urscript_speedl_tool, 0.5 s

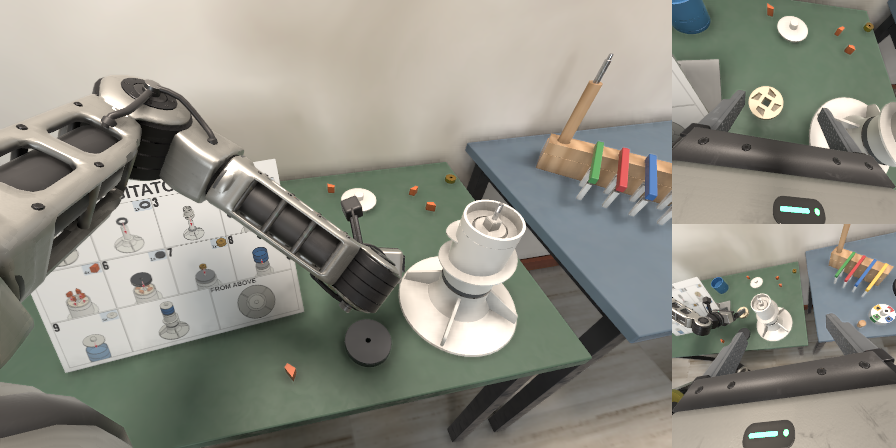R 418 92 152, -22 65 73, 96 0 28, 110. L 43 455 377, 4 68 73, 100 0 -5, 102. Base. Head 23 45. Camera 583, 0 71 71, 100 0 0

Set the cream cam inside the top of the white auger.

speedl(in_tool([0.000, 0.000, 0.000, 0.00, 0.00, 0.00]), a=5) # right
rq_move(0) # right
speedl(in_tool([-0.045, -0.044, 0.110, 0.32, 0.05, -0.30]), a=5) # left
rq_move(19) # left
set_base([0.000, 0.000, 0.000])
set_head([0.00, 0.00])
